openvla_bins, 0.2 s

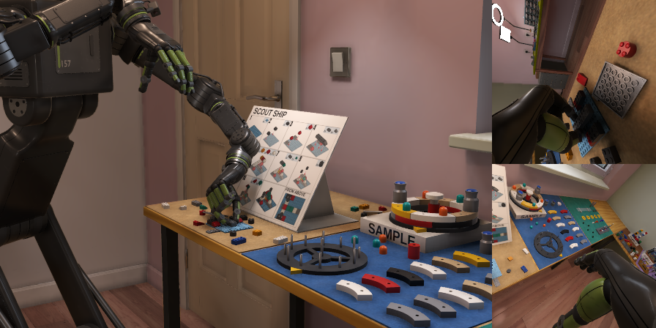R -168 -160 1315, 1 98 17, 88 8 -47, 96, tips 15 -12 123, 21 106 124, 4 106 125, -13 107 122, -28 104 102. L -39 136 1533, 31 88 -35, 85 -9 52, 5, tips 15 -34 124, 15 -61 125, 7 -45 63, -10 -43 56, -22 -42 51. Base. Camera 416, -1 -98 -17

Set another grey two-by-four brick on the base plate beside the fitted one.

128 128 128 128 128 128 255 128 128 128 128 128 128 128 128 128 128 128 128 128 128 128 128 127 128 128 128 128 25 128 131 128 128 126 128 128 128 128 128 128 128 128 128 128 128 128 128
